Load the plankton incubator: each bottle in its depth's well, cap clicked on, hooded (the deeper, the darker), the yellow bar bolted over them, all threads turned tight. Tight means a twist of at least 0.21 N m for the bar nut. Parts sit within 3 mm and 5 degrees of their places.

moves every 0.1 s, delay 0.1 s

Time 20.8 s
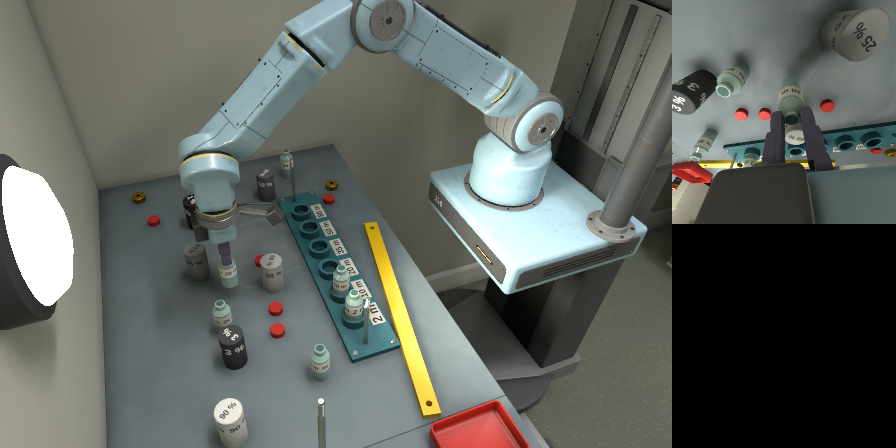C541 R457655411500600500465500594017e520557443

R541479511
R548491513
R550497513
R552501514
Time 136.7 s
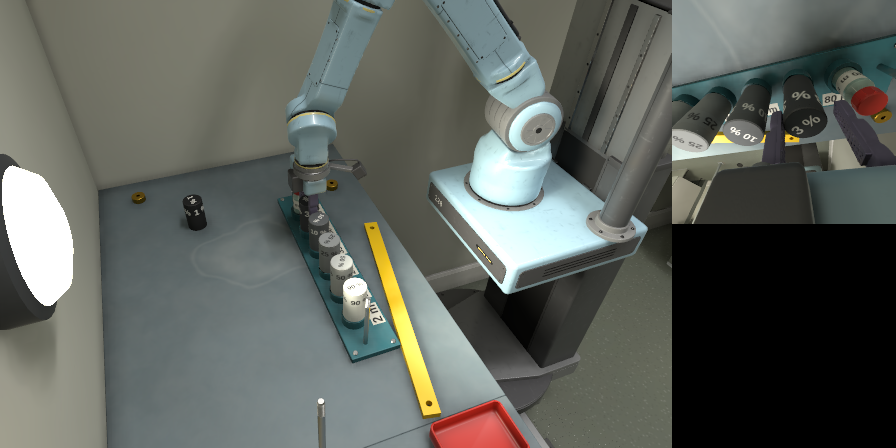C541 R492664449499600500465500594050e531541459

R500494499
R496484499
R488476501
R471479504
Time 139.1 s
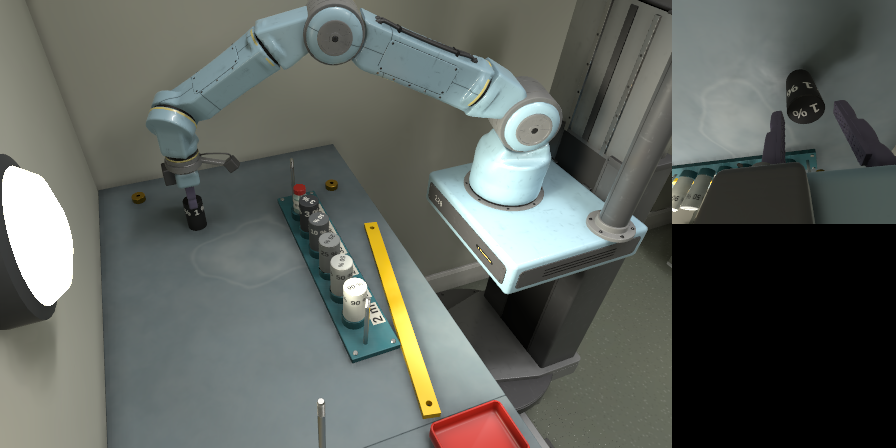C541 R430669458500600500465500594050e501578465

R499511502
R500506501
hold
R500500500
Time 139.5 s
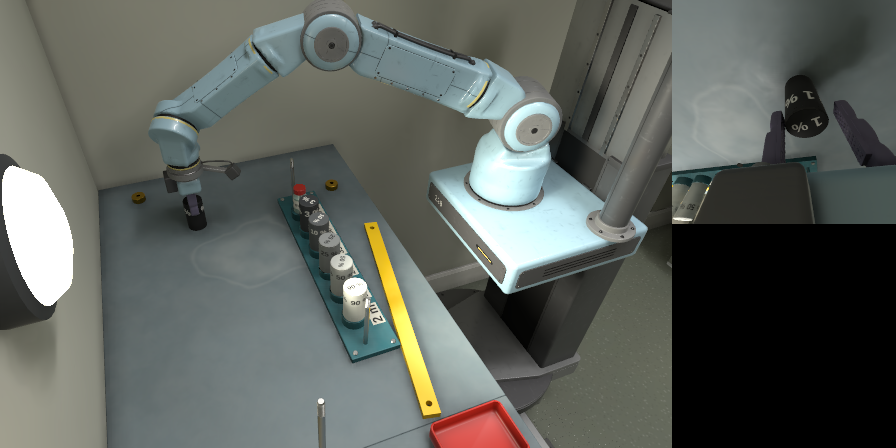C541 R430672458500600500465500594050e500580465

hold
R500500500500500500486
hold
hold
hold
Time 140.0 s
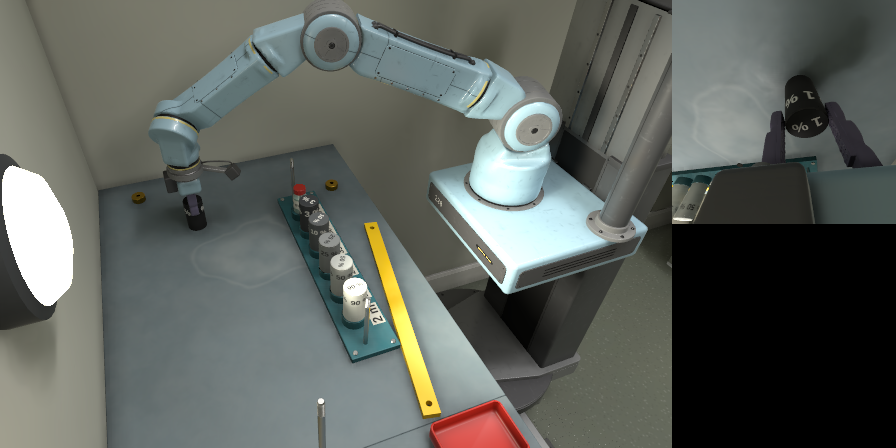C541 R430672458500600500465500594039e500580465

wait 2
R501498500500500500496
R507488501
R515478502
R528473503
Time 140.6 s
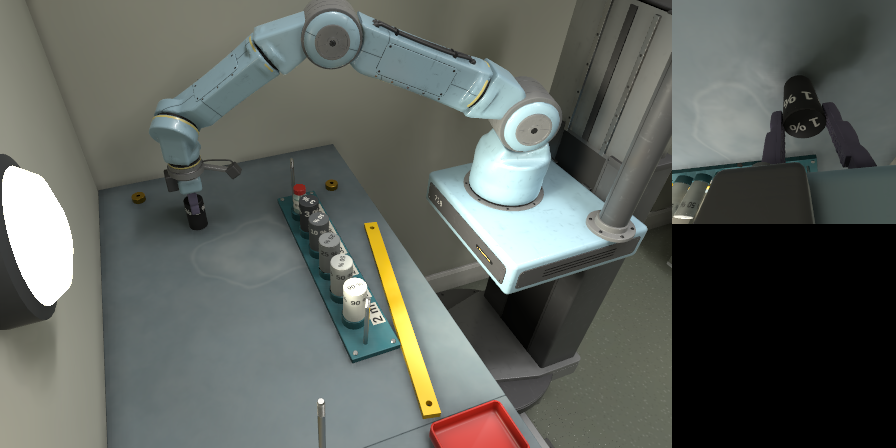C541 R432669458500600500465500594039e503574466

R539475503
R545476504
R547477504
R547478504
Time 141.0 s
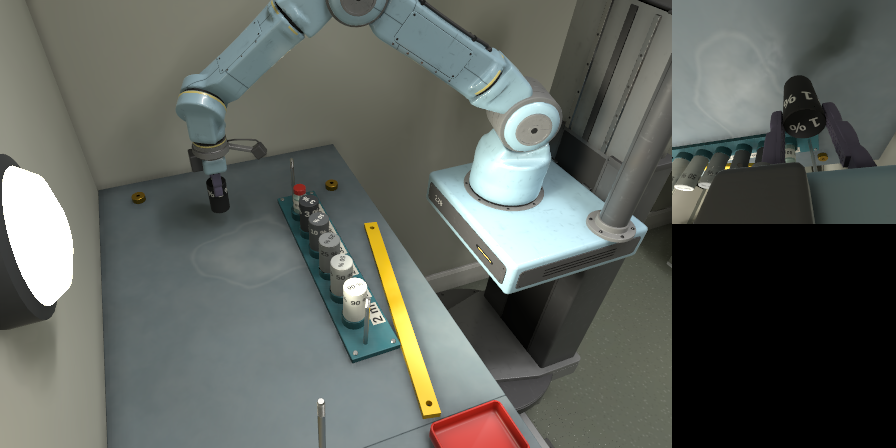C541 R449658460499600500465500594038e516555467

R547478504
R547478505
R547479505
R547481504
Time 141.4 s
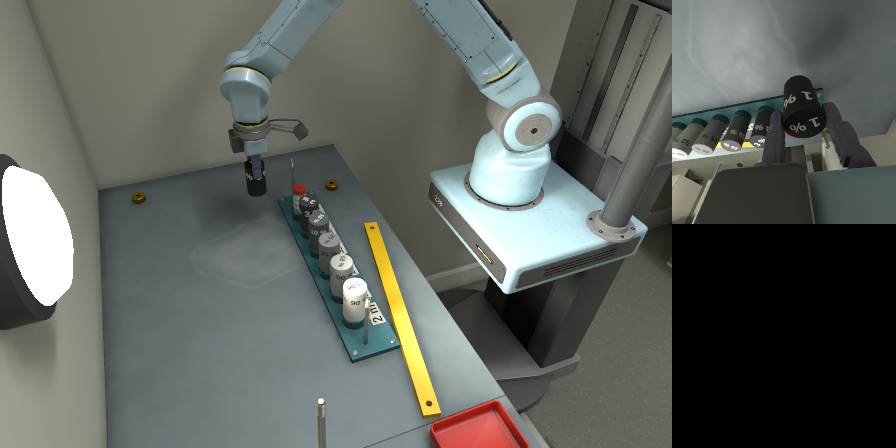C541 R469648462499600500465500594038e532540469

R545486504
R533497503
R518508502
R507509500
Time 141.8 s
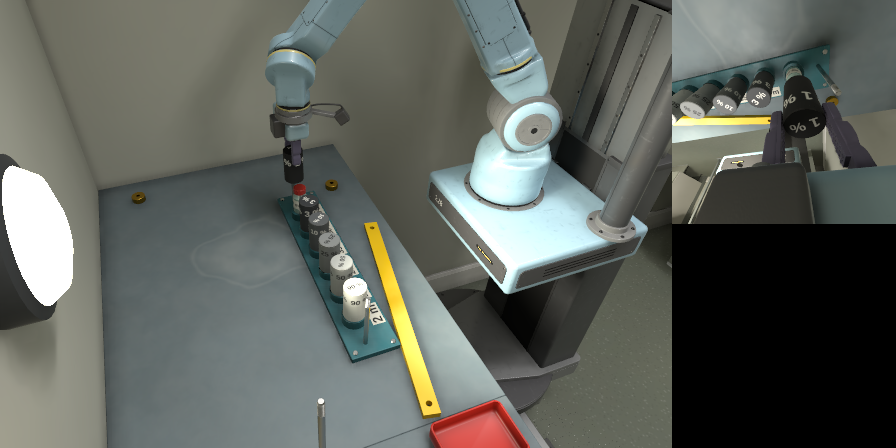C541 R486644463499600500465500594038e541533469

hold
R500500500
hold
hold
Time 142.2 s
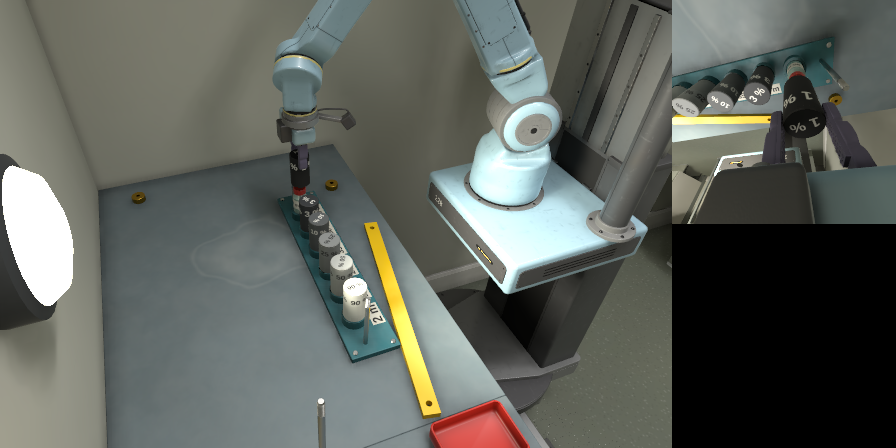C541 R487646463500600500465500594038e541533469

hold
R500504500
R500507501
R500510501
R500513501
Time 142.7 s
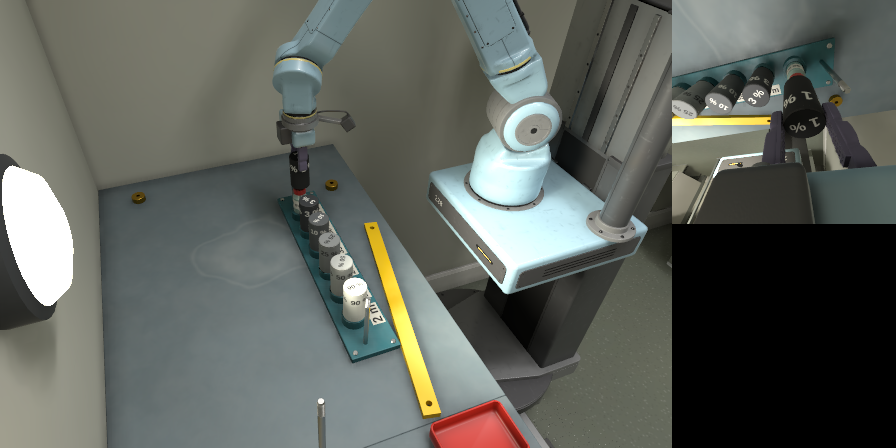C541 R487648464500600500465500594038e539534469

R499519500
R500524500
R500526500
R500524500
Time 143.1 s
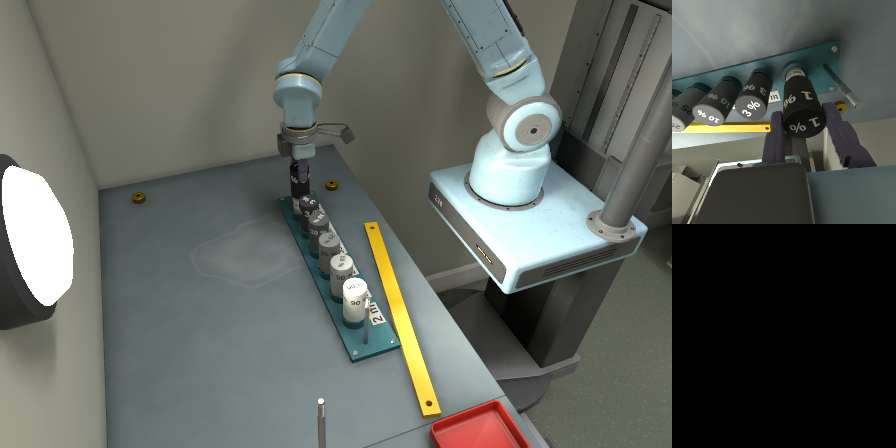C541 R487657464500600500465500594039e532539469

R500518500
R500512500
hold
R500501500
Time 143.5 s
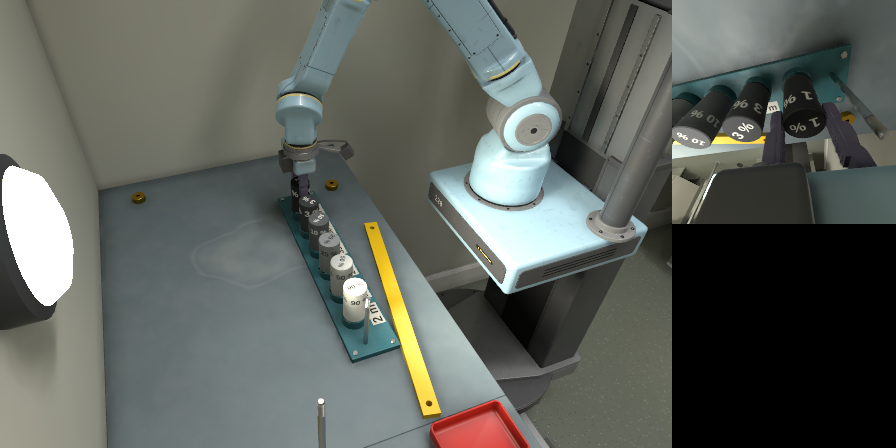C541 R487664464500600500465500594038e528542468

hold
hold
R500500500500500500510
R500500500500500500509
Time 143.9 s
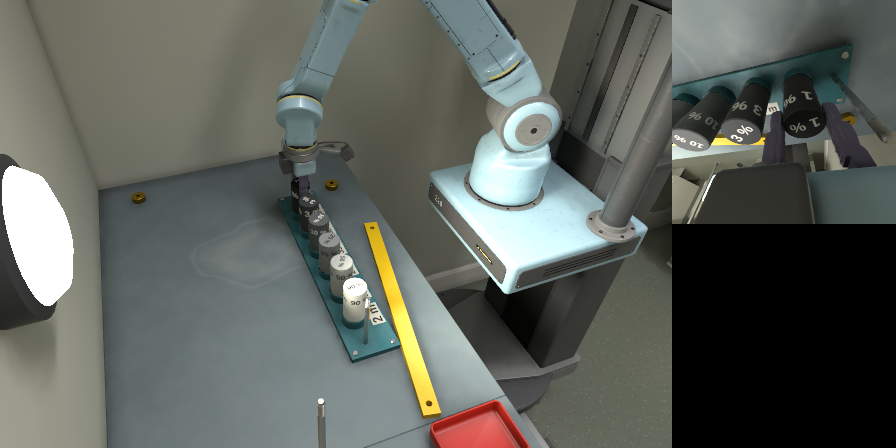C541 R487664464500600500465500594041e529542468

hold
hold
hold
R500498499
R501494497
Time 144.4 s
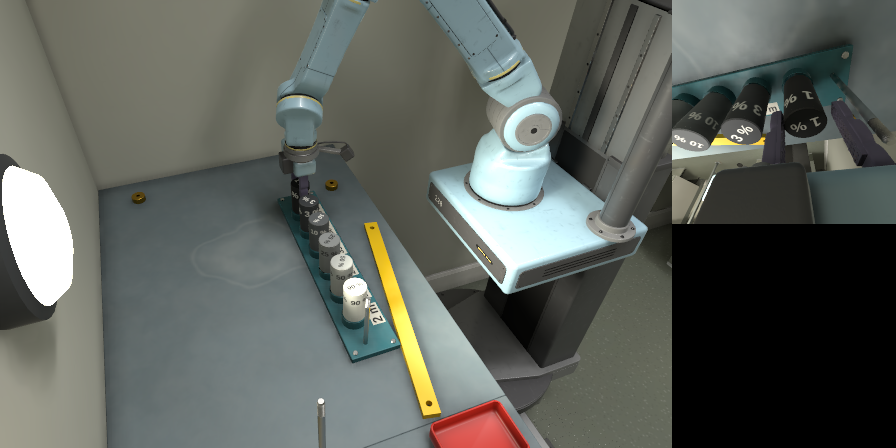C541 R487664464500600500465500594048e529542468

R504483493500504501500
R509474487500511500500
R519478474499523500500
R528489461499534500500
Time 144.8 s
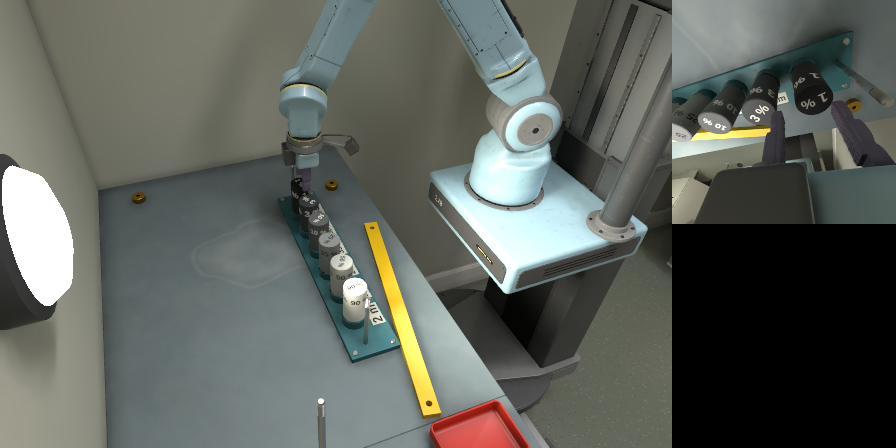C541 R491655457499600499483500598048e537536463

R532498455500539499500
R533502454500541499500
R532503454500541500500
R533503453500541500500
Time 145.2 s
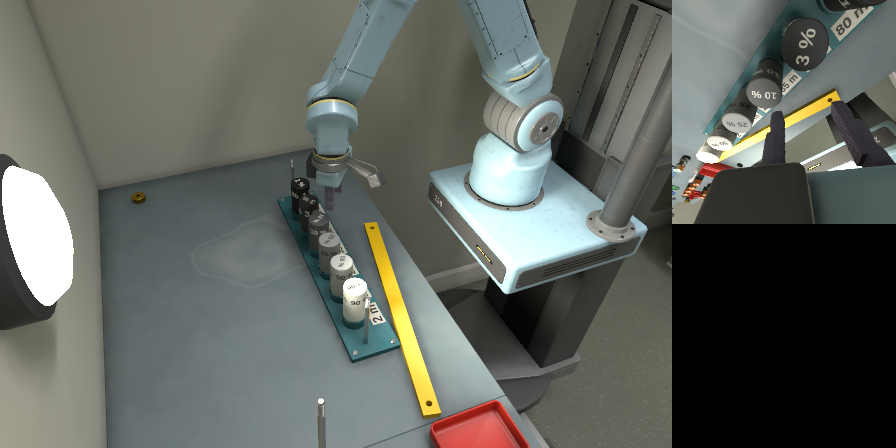C541 R505655438499600500542500591048e547534446

R532505454499540499500
R533508454499541499500
R532513455499540499500
R530519458500537499500
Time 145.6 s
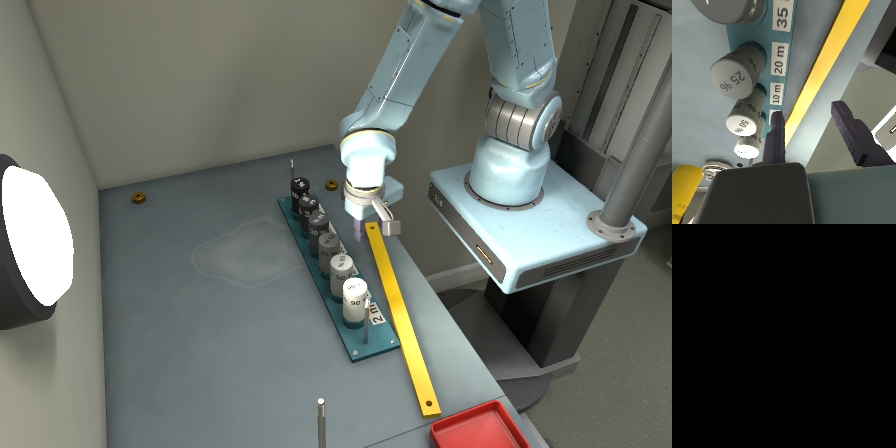C541 R519659418500600500586500551048e557536429

R525530464500531499500
R519538472499524500500
R511537485499515500500
R505530495
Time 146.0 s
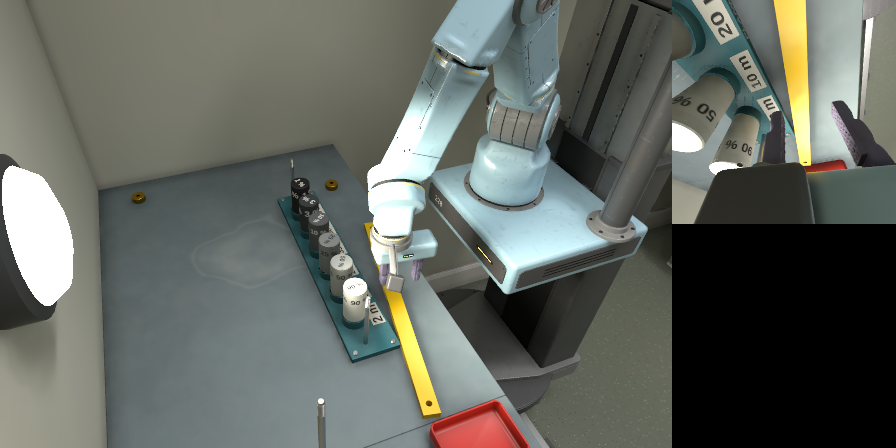C541 R527673406500600501599500516048e556545415

R501516499
R500506500500500500500
hold
hold
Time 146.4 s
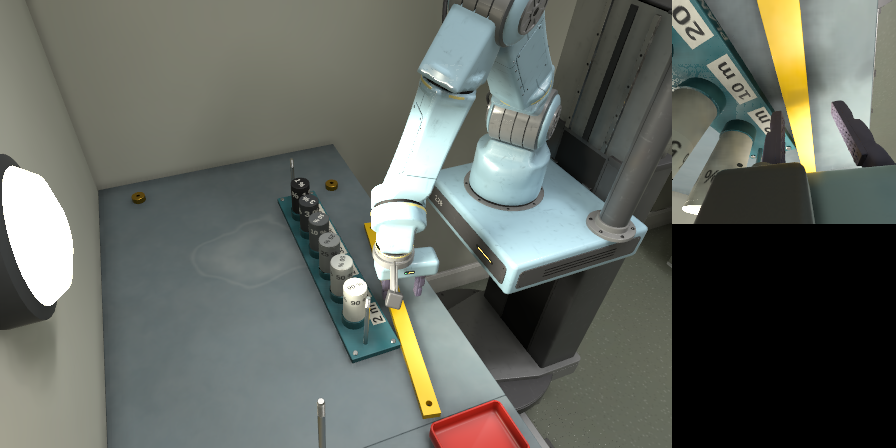C541 R528677406500600501599500515048e552548413

R498504500499500500492
R498509499
R499513499
R500513499
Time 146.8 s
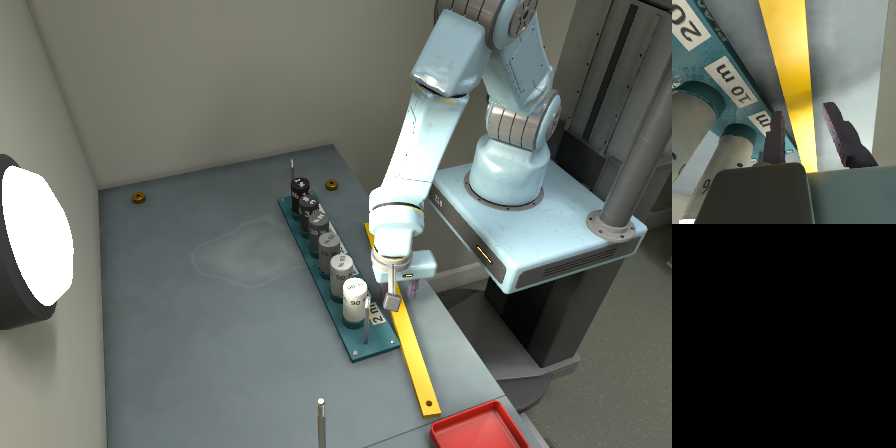C541 R527681406500600500599500515040e548551413

R501510500
R502507501
hold
hold
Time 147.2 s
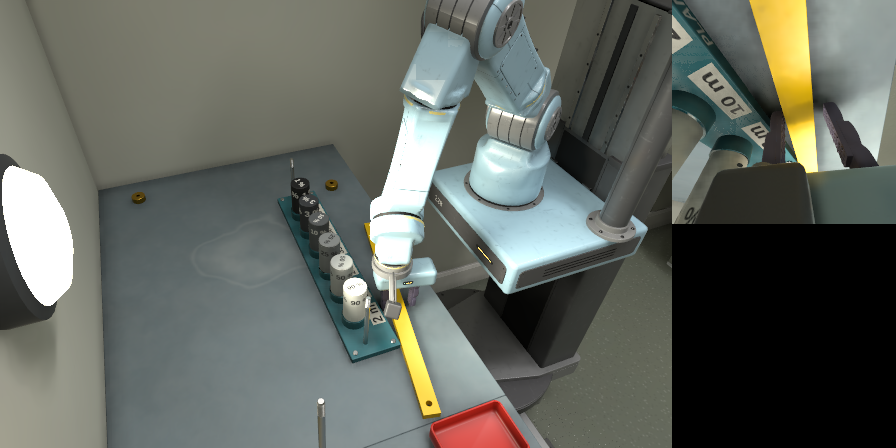C541 R528684406500600500599500515040e545553413

hold
R500500500500500500480
hold
hold
hold
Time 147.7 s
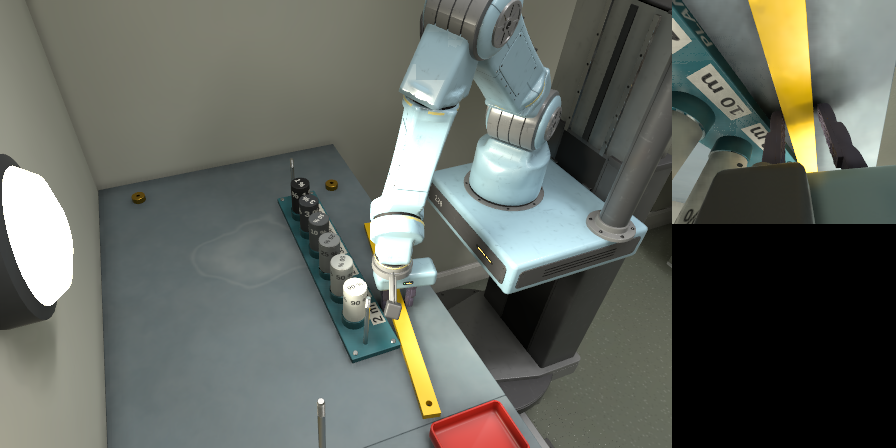C541 R528684406500600500599500515028e545553413

hold
hold
R500492500
R499478500500500500490
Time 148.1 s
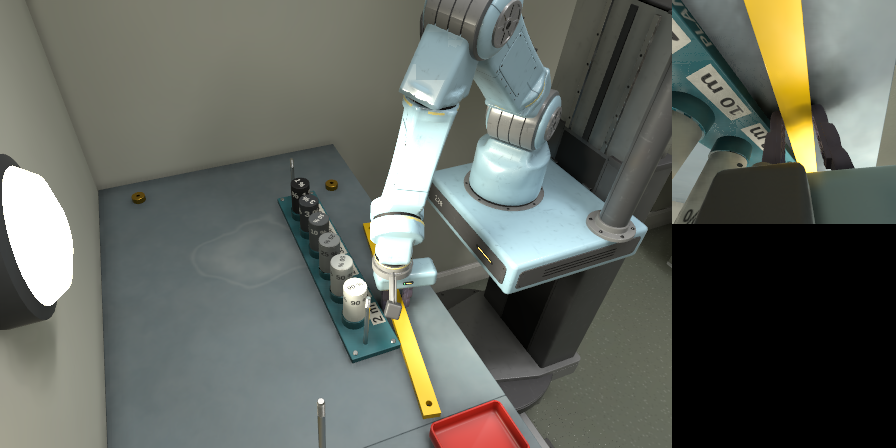C541 R528684406500600500599500515027e546552413

R498463501
R496454503500499500500
R492450507500498500500
R486451511500498500500
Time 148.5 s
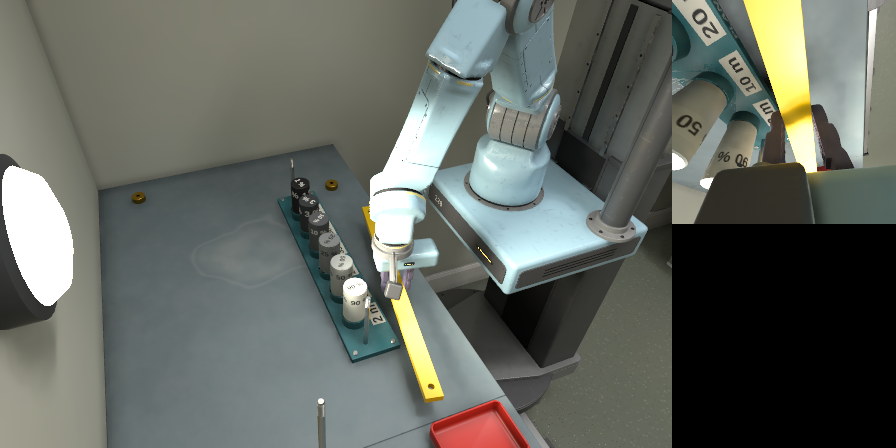C541 R526667407500600500599500517027e561540418

R479457516500497500500
R472465521500495500500
R465475526500494500500
R461485529501493500500
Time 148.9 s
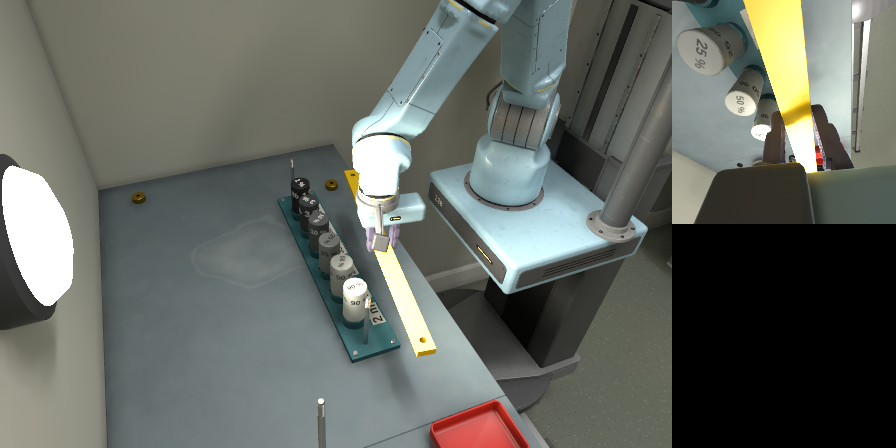C541 R516650414500600499597500523027e563533429

R459492531501493500500
R460496530500494500500
R465500526500495500500
R478507517500496500500
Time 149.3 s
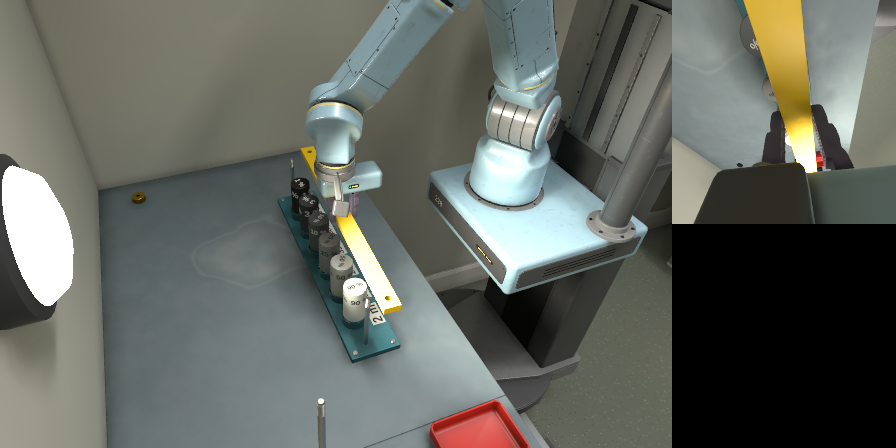C541 R499647427501600499595500532027e552535434

R489509508
hold
hold
hold
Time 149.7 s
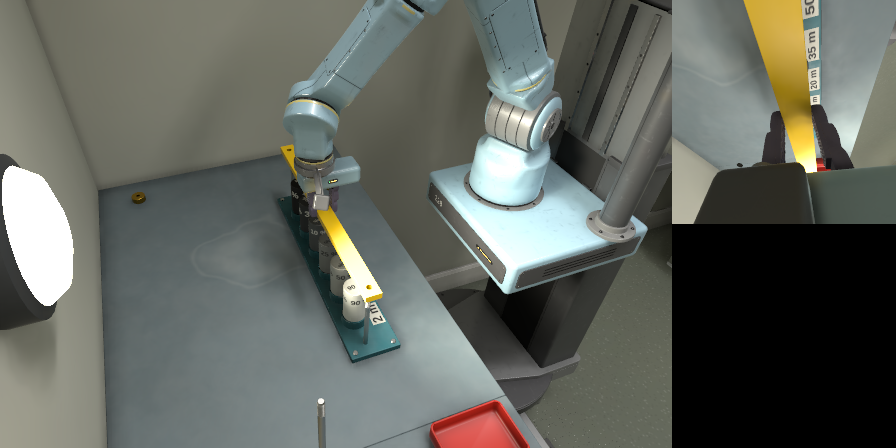C541 R495649431501600500594500535027e549537434

hold
R501502500500500501500
R501505500500501501500
R501506499
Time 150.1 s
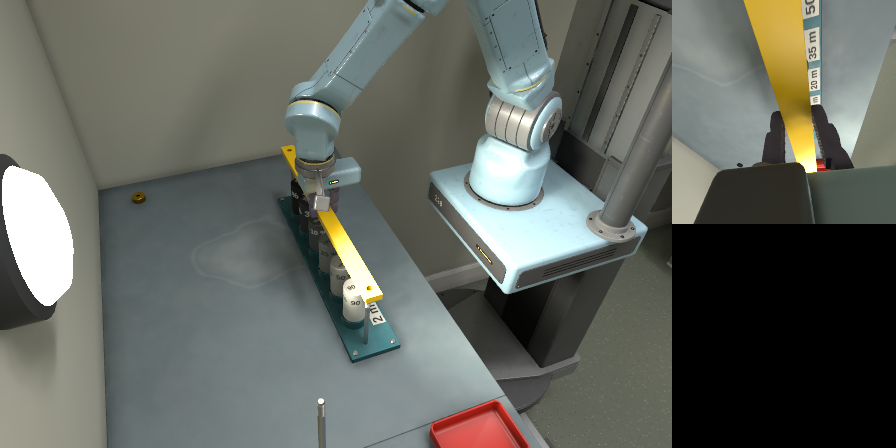C541 R495651431500600499594501534027e549537434

R500506500
R500506500
R500507500
R500509500
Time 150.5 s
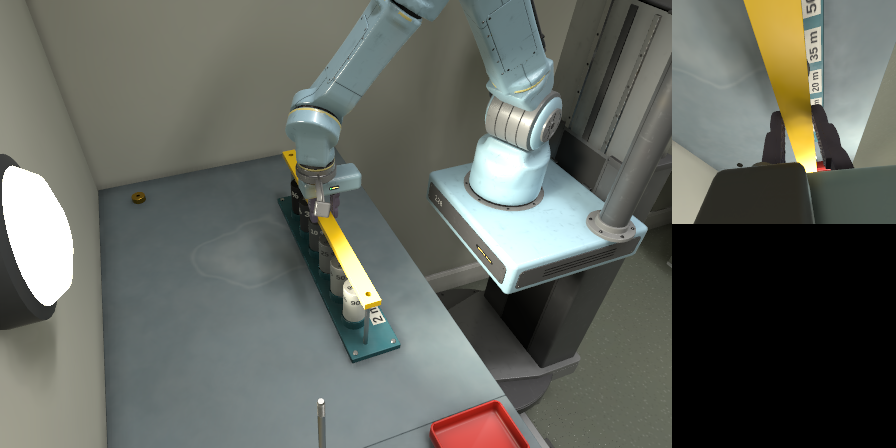C541 R495653430500600499594500534027e547539433

R500511500
R500511500
R501510500
R501506500
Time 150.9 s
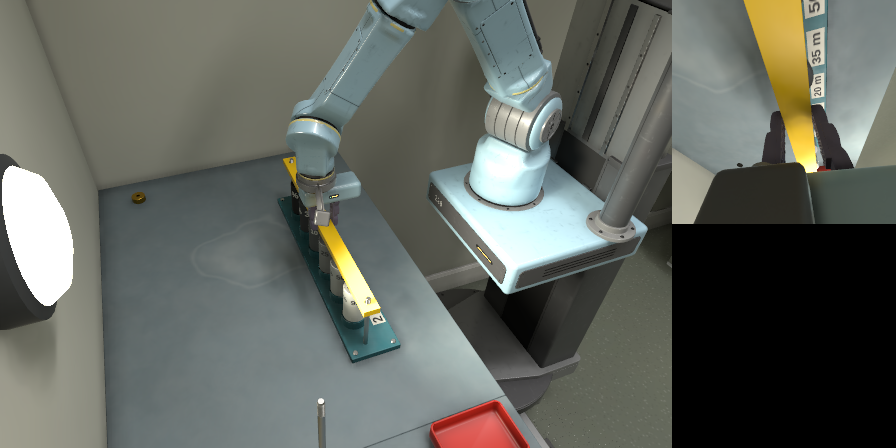C541 R495658431500600500594500534027e544541432

R500502500
hold
hold
R500500500500500500515
hold
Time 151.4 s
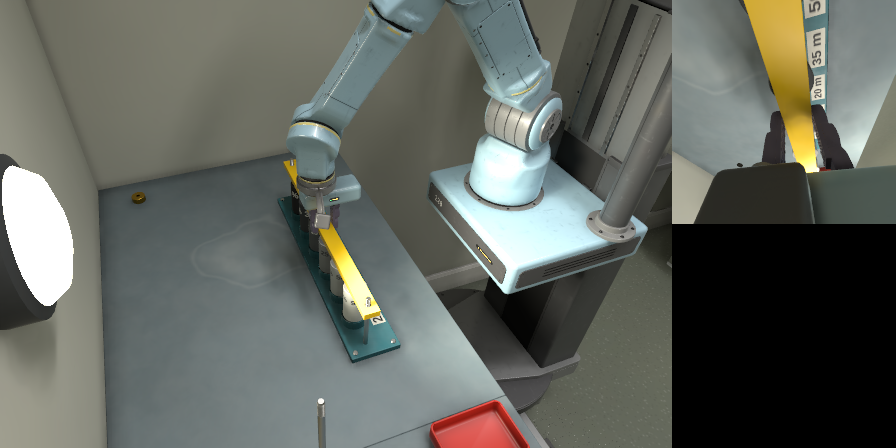C541 R495659431500600499594500534027e543541432

hold
hold
hold
R499498500
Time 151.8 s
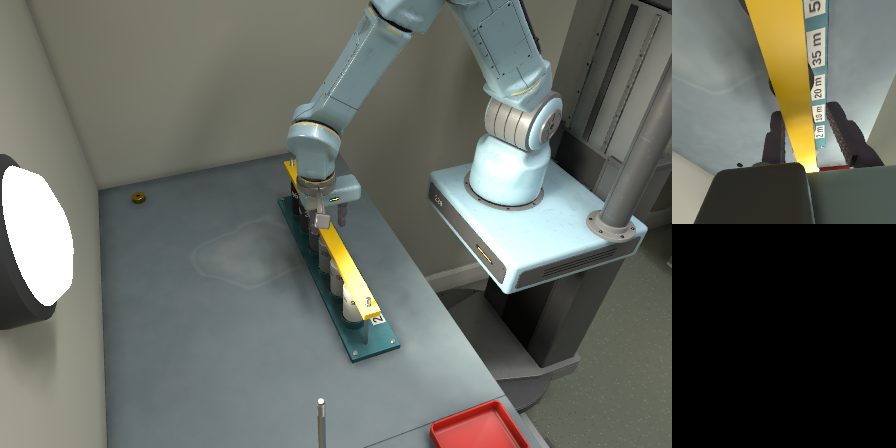C541 R495659431500600499594500534042e543541432

R498495501500499500500
R500487508500492500500
R502480518501483500500
R505484533501470500500
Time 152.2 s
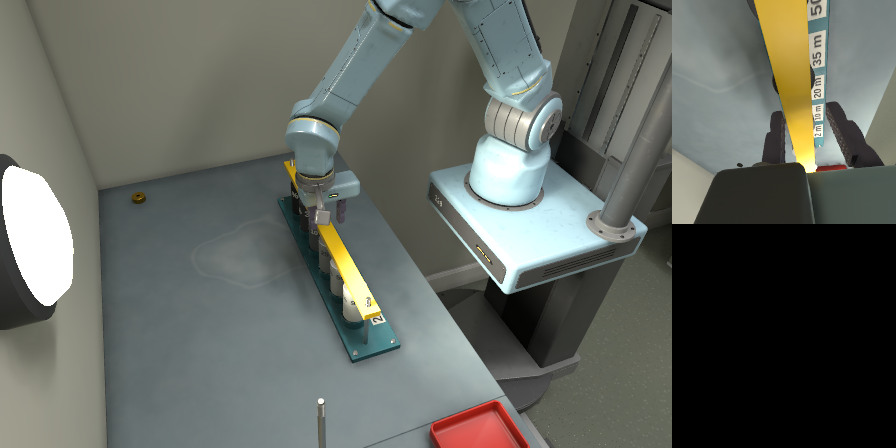C541 R495655433500600499591500542042e546538437

R507493544501460500500
R508499550500455500500
R508501550500454500500
R508503550501453501500
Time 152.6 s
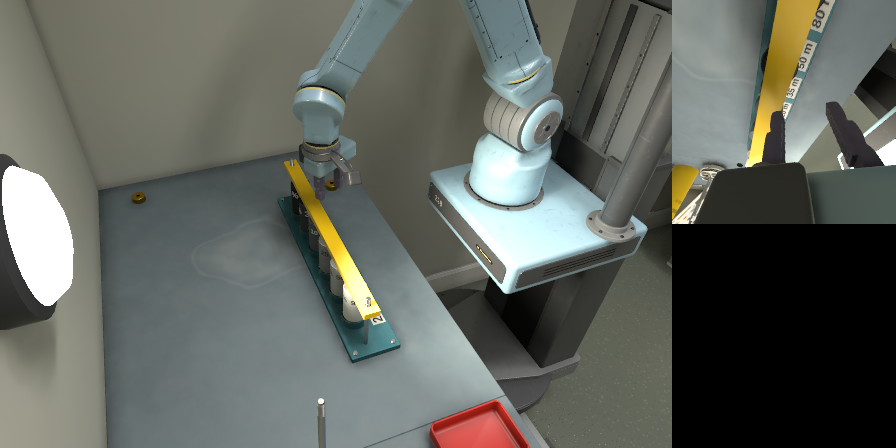C541 R498652452500600499551500586042e544533455

R508504550501453501500
R508505550501453500500
R507509551501454500500
R507516549501455500500
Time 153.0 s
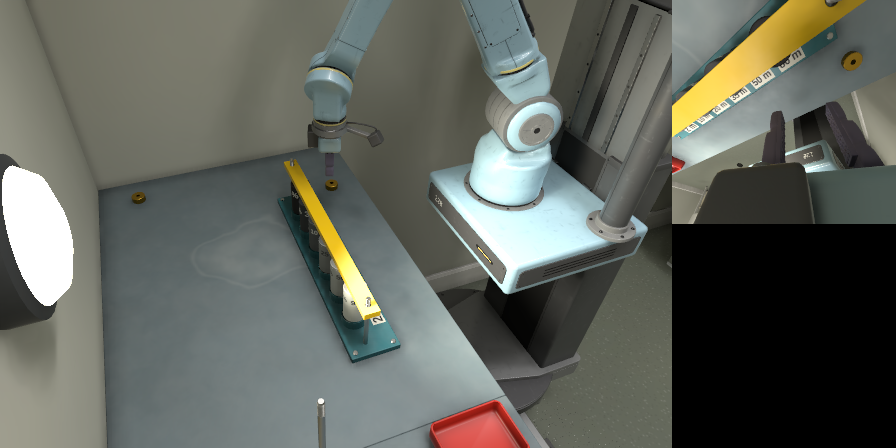C541 R501654473500600500484500599042e543532473

R508523548501456500500
R506533539501464500500
R504541529501473500500
R502539517500484500500
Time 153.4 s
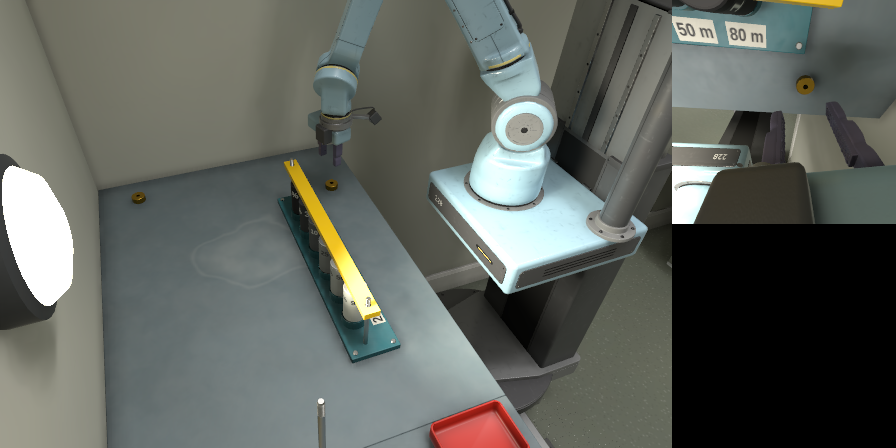C541 R504666492500600500431500573042e533540489

R501530507
R501516501
R500506500501500500500
hold
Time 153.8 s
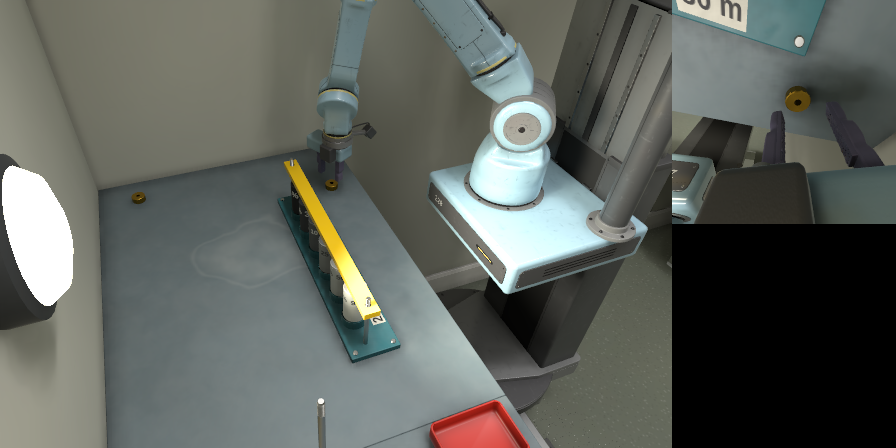C541 R505677495500600500425500566042e526546492

hold
R500504499
R501510498
R501514499
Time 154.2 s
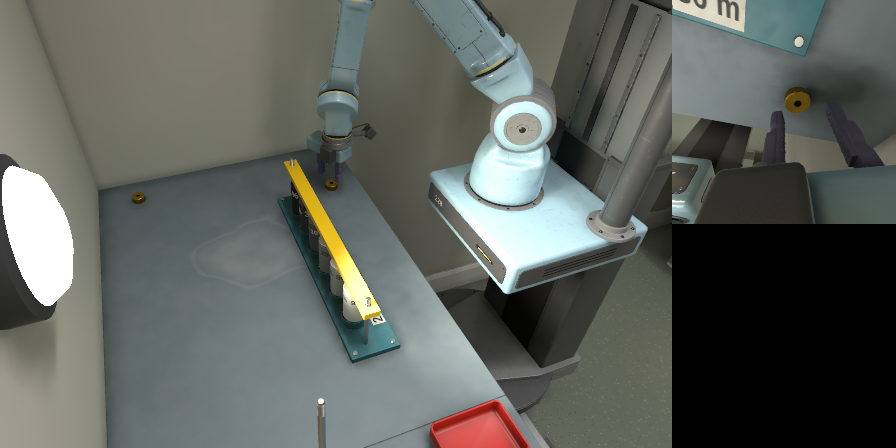C541 R505678495500600500425500566042e525548491

R501513500
R499510501
R498507501
hold
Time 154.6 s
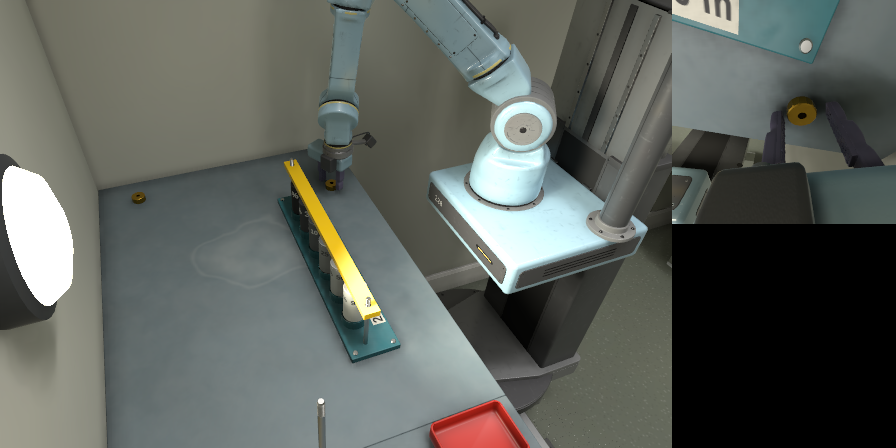C541 R505683495500600500425500566042e521552492

hold
hold
R500500500500500500482
hold
hold
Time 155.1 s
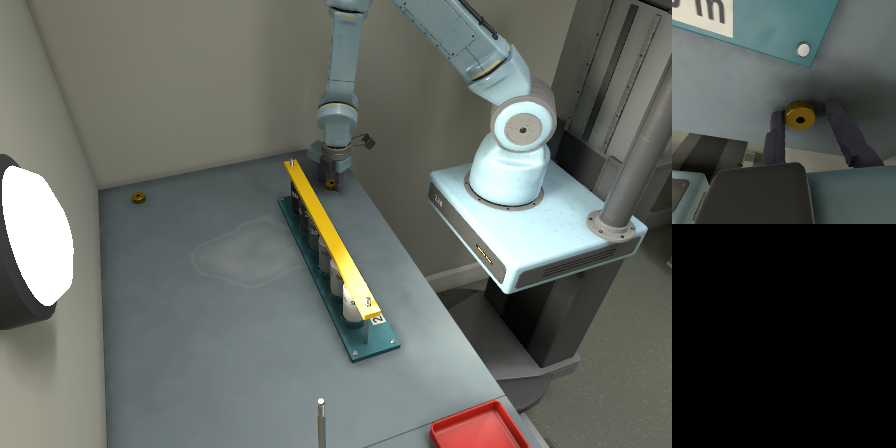C541 R504684495500600500425500566038e521552492

hold
R500500500500500500492
hold
R500491500
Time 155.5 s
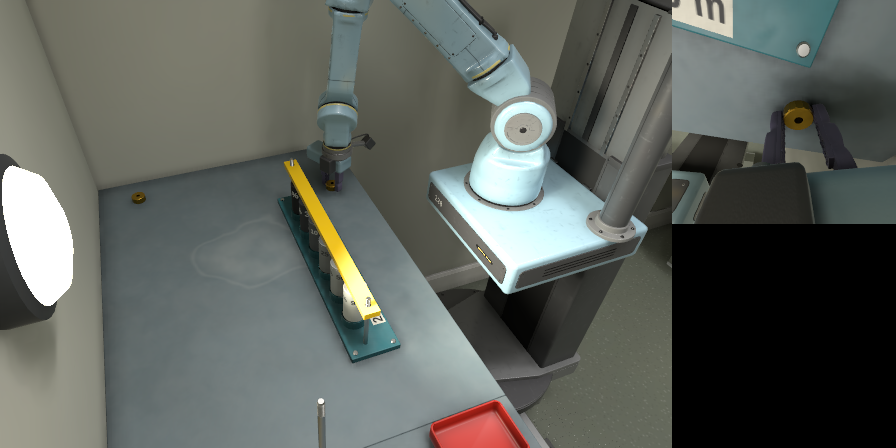C541 R504684495500600500425500566029e521552492

R500476500500499500500
R499460500500495501500
R496450498500488500500
R492448496500477500500
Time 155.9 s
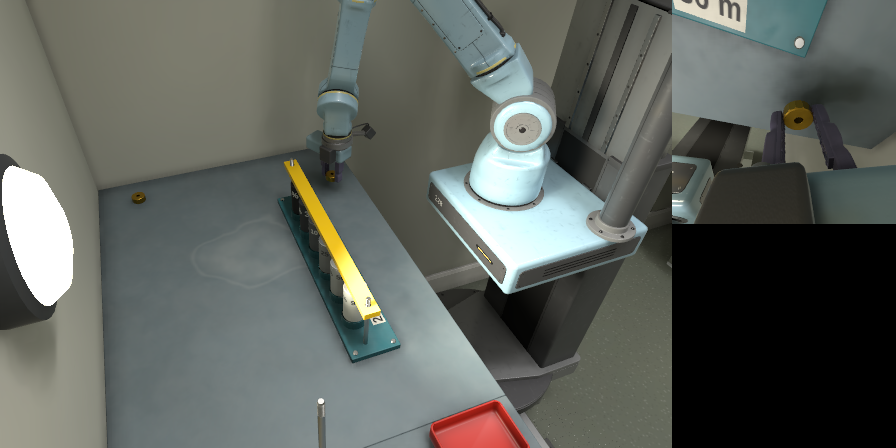C541 R504671495499600500421499562029e533541491

R488452494500465500500
R485461494500458499500
R483471494500456499500
R483480493500454500500
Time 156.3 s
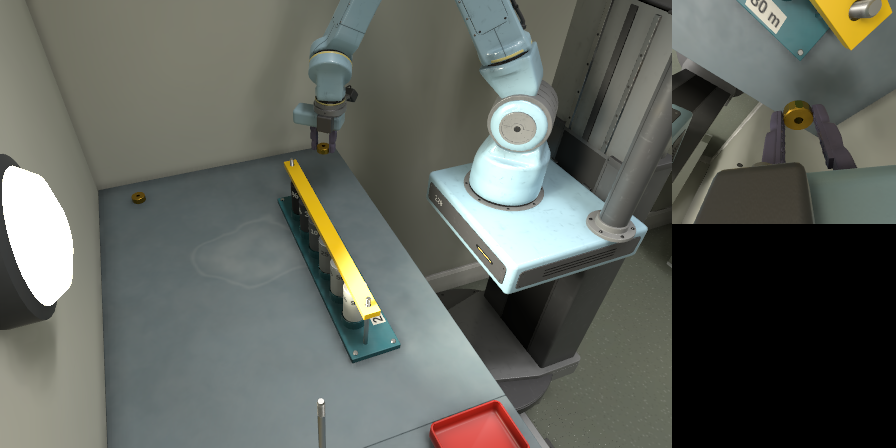C541 R498652492500600500401500513029e546533494

R483487493500454500500
R483491493501454500500
R483493493501455500500
R484493492500454500500
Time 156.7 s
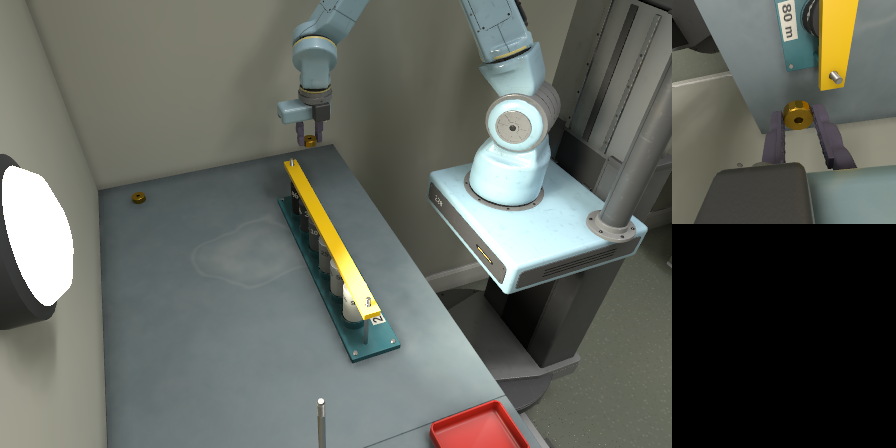C541 R491647489499600501415500448029e545535499

R483494493500453499500
R483495493500453499500
R483496493500454500500
R486499494500460500500
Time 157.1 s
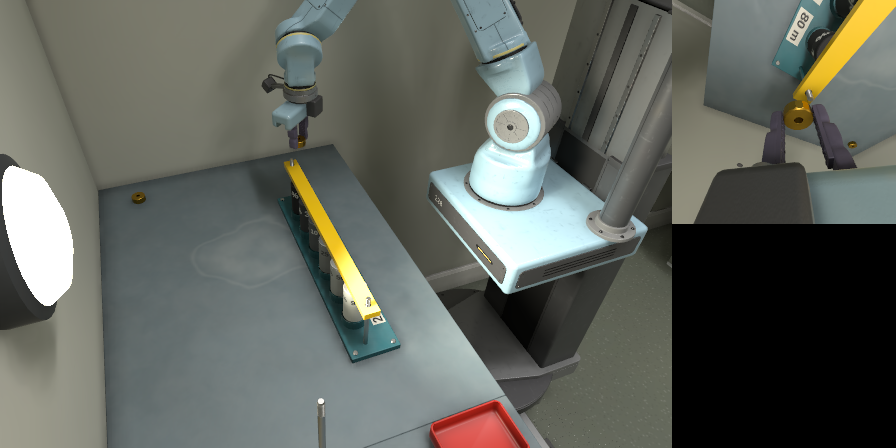C541 R484644486500600500468500405029e542539504

R489505495500470500500
R493508497500482500500e491511511
Re495507508
hold
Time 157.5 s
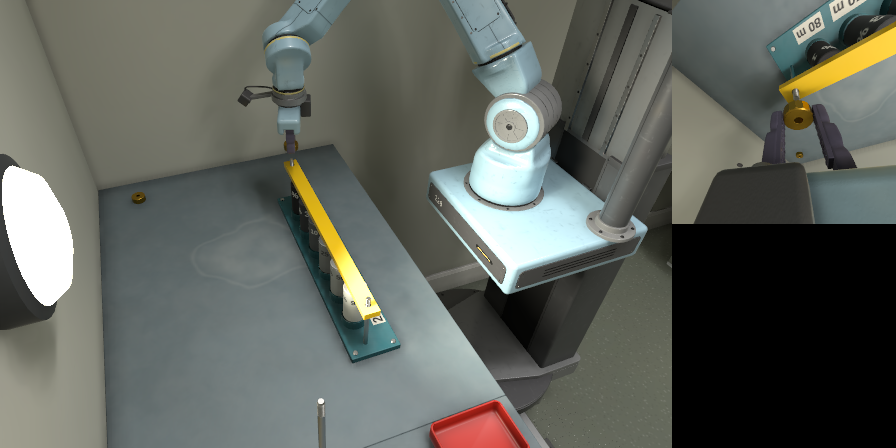C541 R480646484500600500506500400029e539543508

R500500499500500500500
hold
R501502500500500500490
R501506499
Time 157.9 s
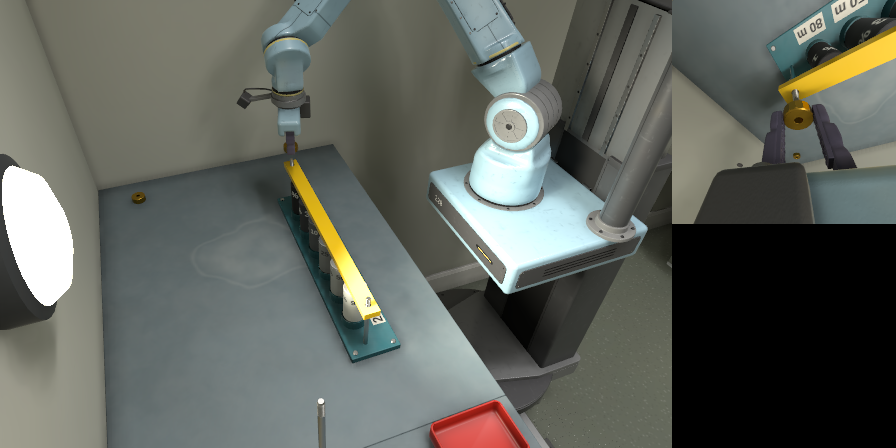C541 R480646484500600500506500400029e538543509

R501510498
R501511498499500499500
R502509499
R501508501
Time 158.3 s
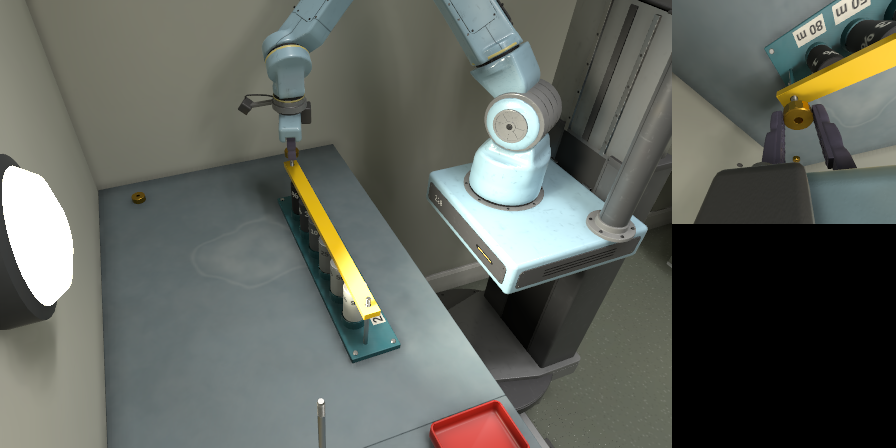C541 R480650483501600499507499400028e536545509

R500508500
R500507500
R500510500
R499512500
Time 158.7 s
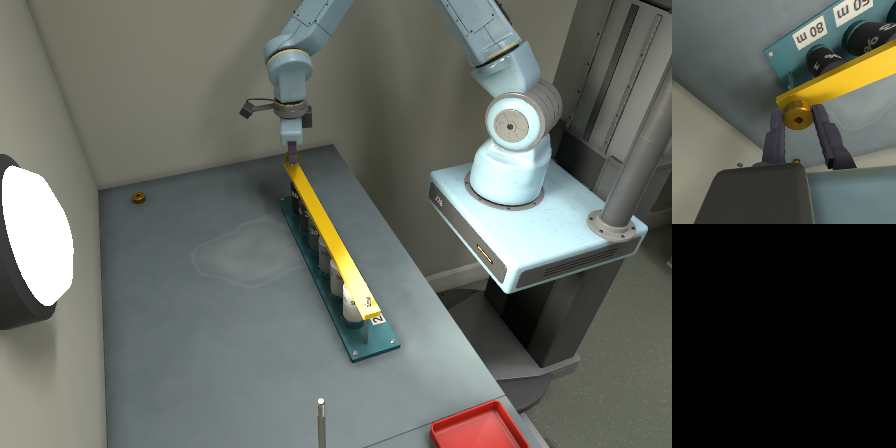C541 R481652484500600499507499400029e535546509

R502511499500512499500
R506504498500533500500
R508503497500549500500
R508503496499554500500
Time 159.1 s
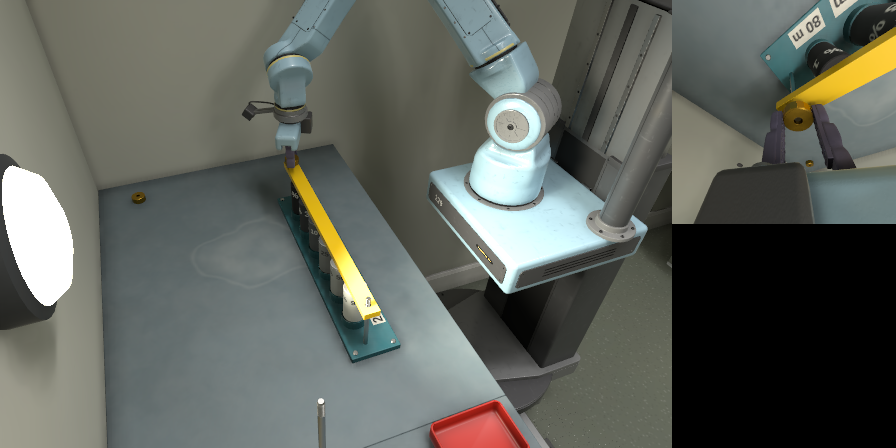C541 R481655484500600499475499403028e534544505

R507503495499556500500
R506503493500556500500
R505503492500557500500
R504503492499557500500
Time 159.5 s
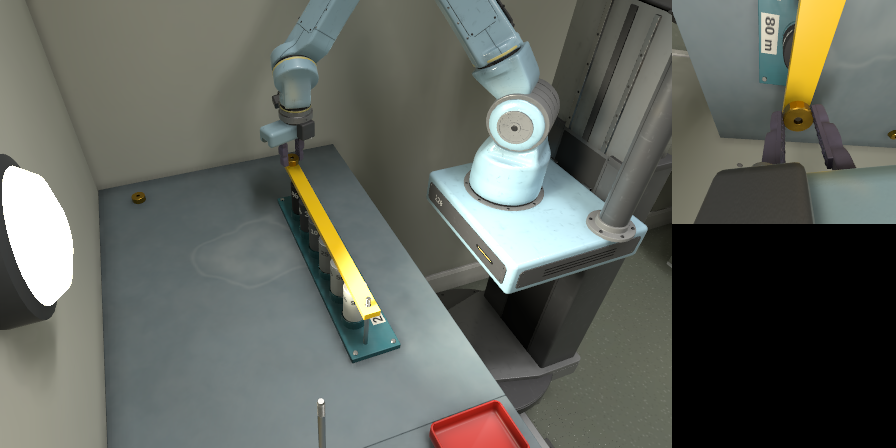C541 R483655482499600499412498453028e535540496

R502503491499558500500
R501503491499560499500
R499502491500561499500
R497502492500561499500
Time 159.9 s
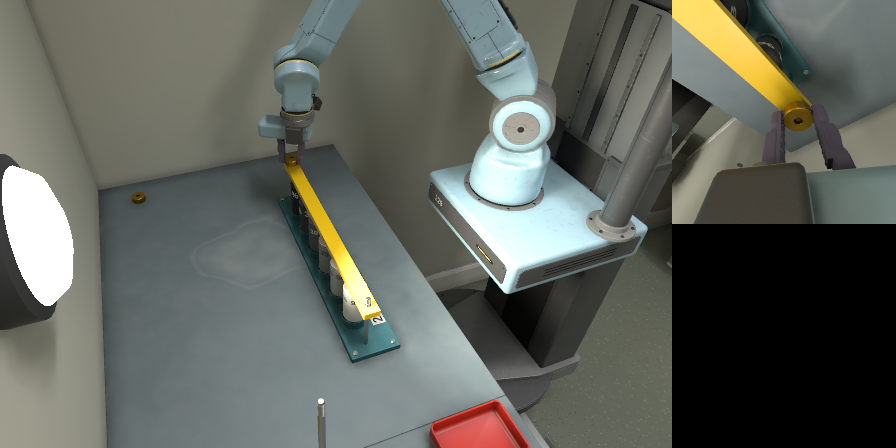C541 R483655479498600500407498537028e534539485

R496502493499560500500
R495502494499561500500
R495502496499560499500
R494502497499561499500
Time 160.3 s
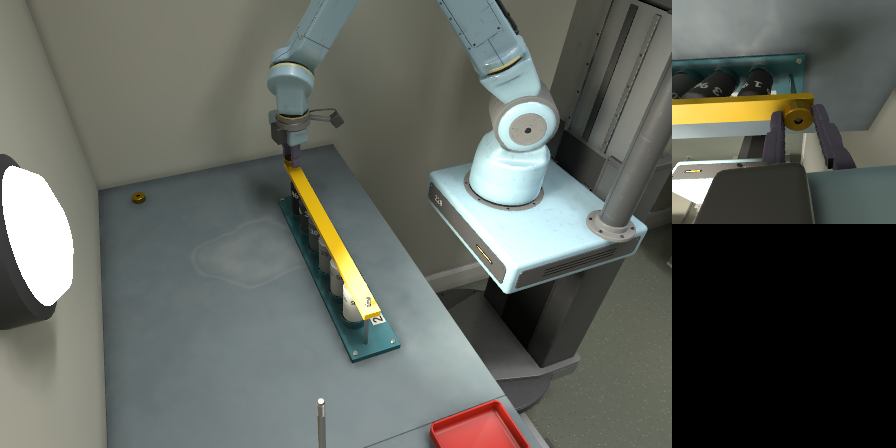C541 R481655477499600501470498595028e532539475

R494502499499562499500
R494502501499561500500
R495502502499561500500
R496502503499561500500
